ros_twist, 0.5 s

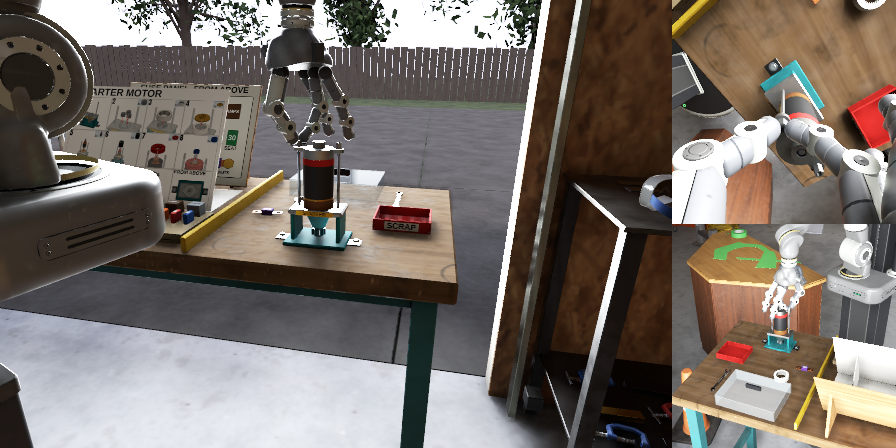R 497 -25 208, 0 0 -100, 96 -29 0, 4, tips 0 -16 175, 30 96 176, 0 11 177, -30 96 176. Base. Camera -167 -529 329, 79 50 -34, 54 -84 1

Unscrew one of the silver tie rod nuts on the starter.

twist: {linear: {x: 0.000, y: 0.003, z: -0.002}, angular: {x: 0.00, y: 0.00, z: 1.90}}
gripper: {position: 0.000}
thumb: {thumb_x: 0.000, thumb_y: -0.003, thumb_z: 0.002}
index: {index_x: 0.000, index_y: 0.024, index_z: -0.013}
middle: {middle_x: 0.000, middle_y: 0.007, middle_z: 0.003}
ring: {ring_x: 0.000, ring_y: 0.024, ring_z: -0.012}
cmd_vel: {linear: {x: 0.000, y: 0.000}, angular: {z: 0.000}}
